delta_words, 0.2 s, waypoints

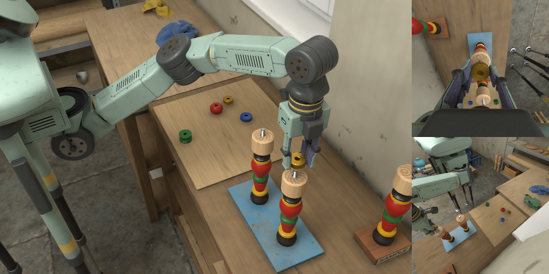R 160 629 595, 0 100 0, -95 0 -31, 36. Base. Camera 953, -4 68 73, 100 6 0

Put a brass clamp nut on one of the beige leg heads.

R down 14 tipaway 0 close 10 B500500500
